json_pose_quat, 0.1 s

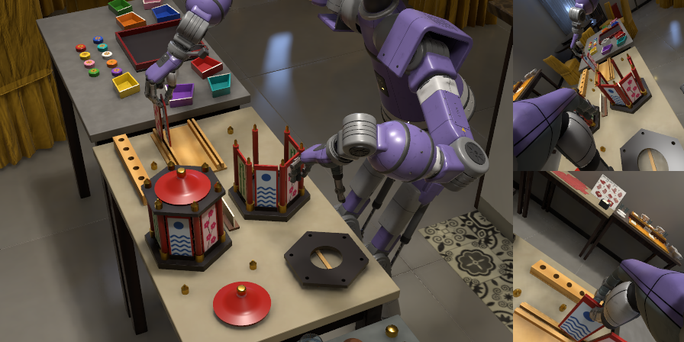R 600 -222 151, 0 0 -100, 100 2 0, 0, tips 16 42 124, 21 58 125, 3 56 123, -10 40 66. L 415 364 223, 0 0 -100, -36 93 0, 96, tips 15 12 123, 21 -106 124, 4 -106 125, -13 -107 122. Base. Camera 1036 1502 1270, -30 -73 -61, -92 39 -2
{"right": {"position": [0.600, -0.222, 0.151], "rotation": [0.000, -0.702, -0.713, -0.001], "gripper": 0.000, "thumb": [0.016, 0.042, 0.124], "index": [0.021, 0.058, 0.125], "middle": [0.003, 0.056, 0.123], "ring": [-0.010, 0.040, 0.066]}, "left": {"position": [0.415, 0.364, 0.223], "rotation": [0.002, -0.181, 0.984, -0.001], "gripper": 0.096, "thumb": [0.015, 0.012, 0.123], "index": [0.021, -0.106, 0.124], "middle": [0.004, -0.106, 0.125], "ring": [-0.013, -0.107, 0.122]}, "base": [0.000, 0.000, 0.000]}

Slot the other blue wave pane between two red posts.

{"right": {"position": [0.593, -0.217, 0.151], "rotation": [0.000, -0.692, -0.722, -0.001], "thumb": [0.017, 0.058, 0.117], "index": [0.021, 0.051, 0.122], "middle": [0.004, 0.049, 0.119]}}
